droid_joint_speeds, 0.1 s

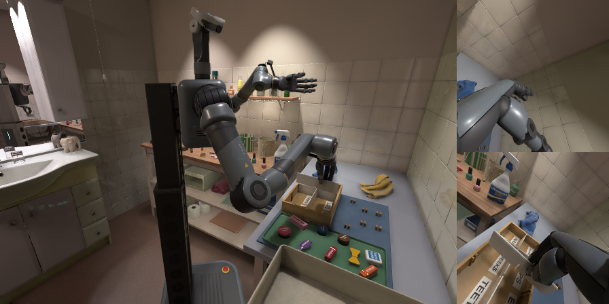R joints 12 38 -24 118 45 -67 -5, 535 -136 155, 6 5 -100, 70 71 7, 0, tips 17 39 123, 24 54 125, 6 53 123, -13 50 121. L joints 39 62 -10 137 -147 64 -21, 532 66 568, 59 -79 14, -79 -54 30, 96, tips 17 13 122, 29 -106 123, 6 -107 125, -18 -107 121. Torso joints 764. Base. Camera 32 -875 552, 13 94 -32, 99 -14 -1

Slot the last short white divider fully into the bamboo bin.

[0.09, 0.08, -0.05, -0.20, 0.49, 0.04, -0.57, 1.00, 0.000, 0.000, 0.000, 0.000, 0.000, 0.000, 0.000, 0.000, 0.000, 0.000, 0.000, 0.000, 0.00, 0.00, 0.00, 0.00, 0.00, -0.01, 0.00, 0.00, 0.000, 0.000, 0.000, 0.000, 0.000, 0.000, 0.000, 0.000, 0.000, 0.000, 0.000, 0.000, 0.000, 0.000, 0.000, 0.00]
